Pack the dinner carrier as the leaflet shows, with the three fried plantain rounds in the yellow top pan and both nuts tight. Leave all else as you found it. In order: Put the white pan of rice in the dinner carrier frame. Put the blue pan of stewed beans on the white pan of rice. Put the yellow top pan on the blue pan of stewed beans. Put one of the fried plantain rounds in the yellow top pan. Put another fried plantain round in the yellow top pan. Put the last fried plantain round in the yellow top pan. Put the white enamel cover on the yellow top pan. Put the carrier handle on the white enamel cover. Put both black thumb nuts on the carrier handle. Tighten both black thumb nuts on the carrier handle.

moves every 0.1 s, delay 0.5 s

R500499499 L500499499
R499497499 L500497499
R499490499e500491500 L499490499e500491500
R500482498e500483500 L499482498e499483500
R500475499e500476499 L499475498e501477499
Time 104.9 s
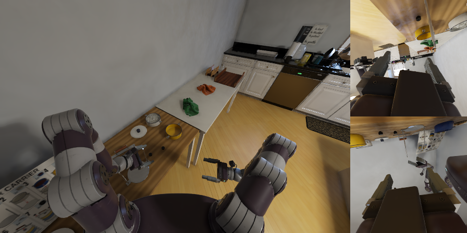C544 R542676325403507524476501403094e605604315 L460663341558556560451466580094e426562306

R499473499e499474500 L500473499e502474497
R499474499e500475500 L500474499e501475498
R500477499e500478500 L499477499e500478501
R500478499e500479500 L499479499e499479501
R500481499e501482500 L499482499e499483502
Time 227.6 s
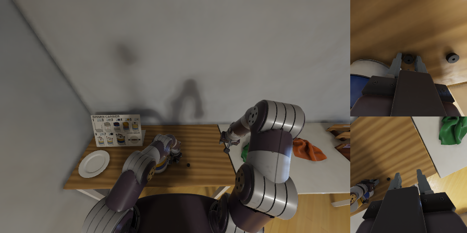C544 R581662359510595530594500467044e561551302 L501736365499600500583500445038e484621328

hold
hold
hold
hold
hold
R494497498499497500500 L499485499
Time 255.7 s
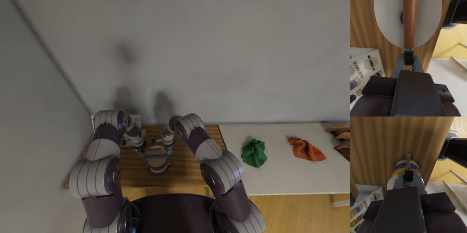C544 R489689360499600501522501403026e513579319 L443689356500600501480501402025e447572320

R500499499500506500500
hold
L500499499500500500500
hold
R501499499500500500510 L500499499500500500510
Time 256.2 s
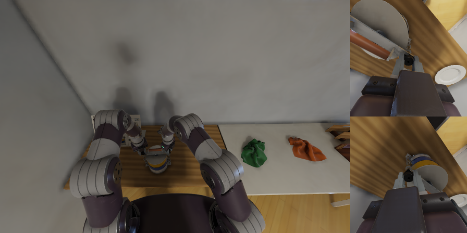C544 R489689360500600500437500423026e512580320 L443689356500600500410500456025e447573320

R501499499500500500508 L500499499500500500509
hold
L501499499
R501500499500498500500 L501499499500498500500
R501500499500488500500 L501498499500488500500
R501499499500475500500 L501498499500475500500
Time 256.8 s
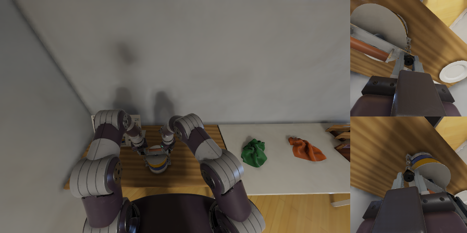C544 R489689360500600500432500426036e512580320 L443689356500600500408500461035e447573320

R500499499500459500500 L501499499500459500500
R500499499500447501500 L501500499500448501500
R501499499500443501500 L501499499500443501500
R501499499499442501500 L501499499500441501500
R501499498499441501500 L501499499500441501500
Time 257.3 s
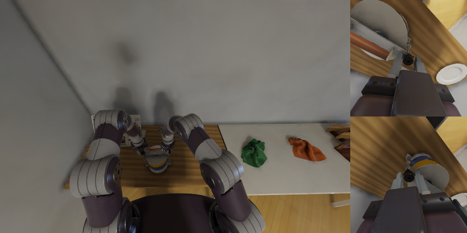C544 R489689360500600500442500418034e513580320 L443689356500600500414500450034e447573320

R501499499500441501500 L501499499500441501500
R501499499500442501500 L501499499500442501500
R501499499500442501500 L501499499500442501500
R501499499500441501500 L501499499500441500500
R501499499500441500500 L501499499500441500500
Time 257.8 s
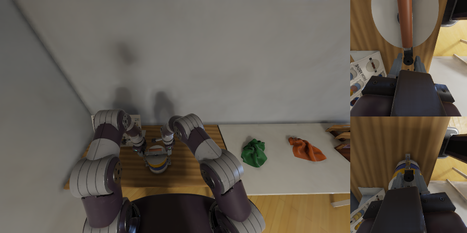C544 R489689360500600500537500407034e512580320 L443689356500600500495500400034e447573320

R501499499500442500500 L501499499500442501500
R501499499499442501500 L501499499499442501500
R501499499499441501500 L501499499500441500500
R501499499500441501500 L501499499500441501500
R501499499500441501500 L501499498500441501500
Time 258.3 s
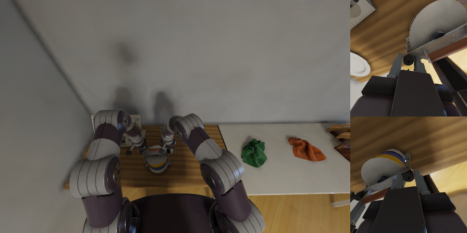C544 R489689360500600500600500490034e513580320 L443689357500600500586500450034e447573320

R501499499500441500500 L501499499500442501500
R501499499500442500500 L500499499500442500500
R500499499500442501500 L500499499500441500500
R500499499500441501500 L501499498500441501500
R501499499500441501500 L501499499500441501500
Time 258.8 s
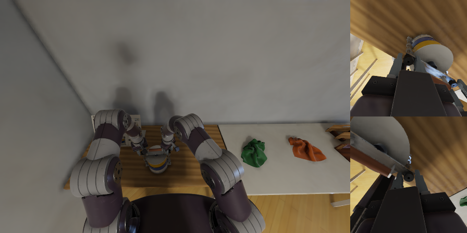C544 R489689360500600500554500584034e513580320 L443689357500600500584500554034e447573320

R501499499500441501500 L501498499500442501500
R501499499500441501500 L501499499500441501500
R501499499500442501500 L501499499500441501500
R501499499500444501500 L501499499500443501500
R501499499500454501500 L501499499500454501500
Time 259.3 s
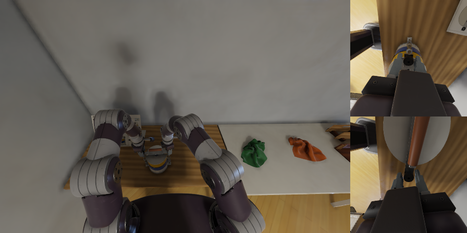C544 R489689360500600500451500587034e513580320 L443689356500600500492500600034e447573320

R501500499500466500466 L501499499500467501466
R501500499500482500500 L501499499500482500500
R501499498500494500500
hold
R501499498500502500500 L501499499500502500500
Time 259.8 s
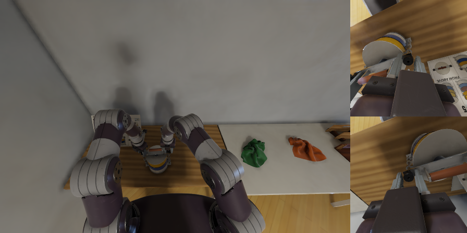C544 R489689360500600500400500500034e513580320 L443689356500600500409500541034e447573320

R501499498500513500500 L501499499500512500500
R501499499500526500500 L501499499500525500500
R501499499500541500500 L501499499500541499500
R501499498500552499500 L501499499500553499500
R501499499501558499500 L501499499500558499500
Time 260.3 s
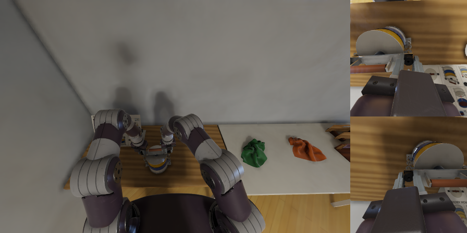C544 R489689360500600500403500476026e513580319 L443689356500600500402500519026e447572320

R501499499501558499500 L501499499500558498500
R501499499500558499500 L501499499500558498500
R501499499500559499500 L501499499500558499500
R501499499500559498500 L501499499500559499500
R501499499500558498500 L501499498500559499500
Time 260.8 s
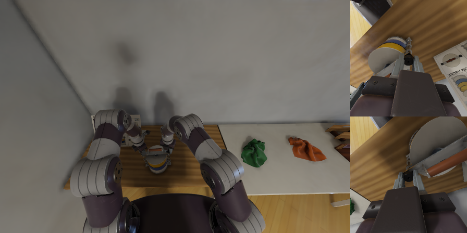C544 R489689360499600500409500543026e513580320 L443689356499600500436500577026e447573320

R501499499499559499500 L501499498500559499500
R501499499500559499500 L501499498500559499500
R501499499500559499500 L501499498500558499500
R501499499500559499500 L501499498500559499500
R501499499500558499500 L501499498500559499500
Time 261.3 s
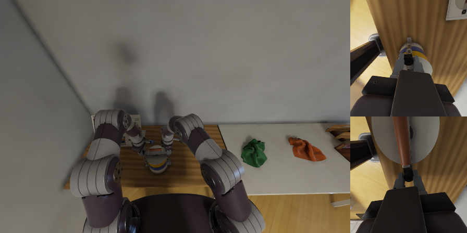C544 R489689360500600501496499600026e513580320 L443689357500600500538500592026e447572320

R501499499500559499500 L501499498499559499500
R501499499500559499500 L501499498499558499500
R501499499501559499500 L501499498499558499500
R501499499501558498500 L501499498499559499500
R501499499500558498500 L501499498499559499500
